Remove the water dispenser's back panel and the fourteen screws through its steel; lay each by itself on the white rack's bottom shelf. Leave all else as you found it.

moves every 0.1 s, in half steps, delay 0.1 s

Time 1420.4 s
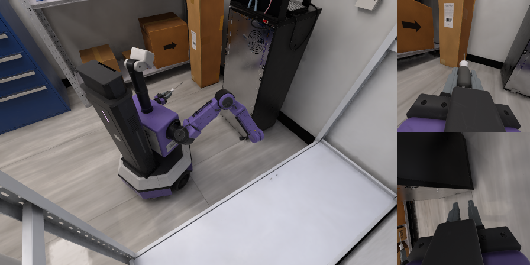C549 R589764478516570570542559431023e529660446 L429754586560500580580505440029e324711541

R465482620537520500500
R475486590529514501500
R485490556517508500500
hold
hold
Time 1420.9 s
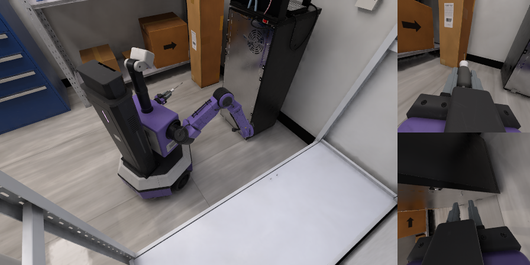C549 R583761498524554581535573441023e527659449 L429754586560500580580505440029e324711541

R499500502
hold
hold
R507516525
R515532548
R516538556
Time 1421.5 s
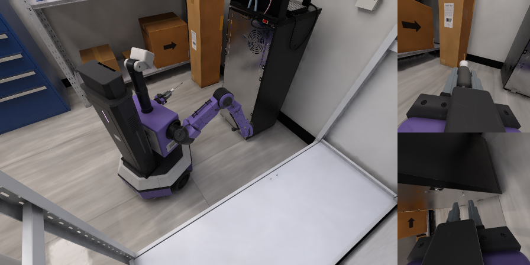C549 R583762500524554581535573441023e527660449 L429754586560500580580505440029e324711541

R515532548
R510520534
R506512522
hold
R502502504
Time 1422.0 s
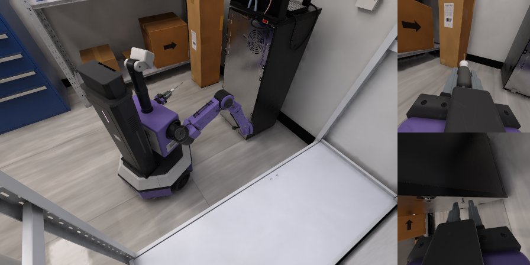C549 R586767508524554581535573441023e529667454 L429754586560500580580505440029e324711541

hold
hold
R500500500500500500477
hold
hold
R500500500
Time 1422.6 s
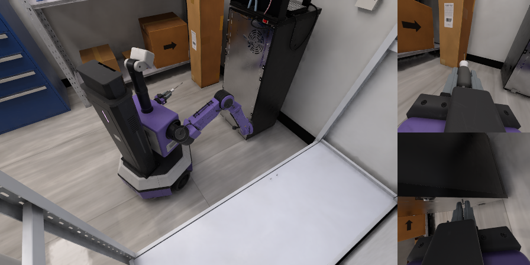C549 R586768508524554581535573441007e529667454 L429754586560500580580505440029e324711541

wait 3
R498500499
R497500498
R495500496
R495500496
hold
hold
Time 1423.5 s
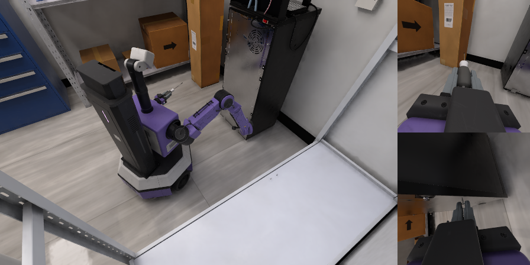C549 R585768508524554581535573441007e529667454 L429754586560500580580505440029e324711541

hold
R487498493
R474500484
R460500464497498500500
R456502441493496500500
R478508410483490500500
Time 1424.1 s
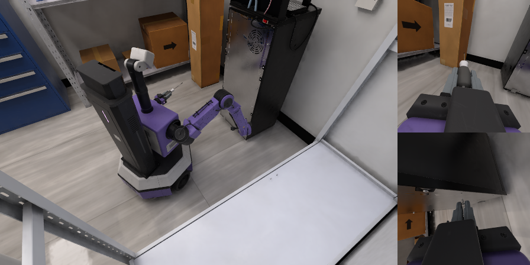C549 R582768505524554581535573441007e528665453 L429754586560500580580505440029e324711541

R505512387474486501500
R529516371467482501500
R540518362463480500500
R546518358461480499500
R545518355460480501500
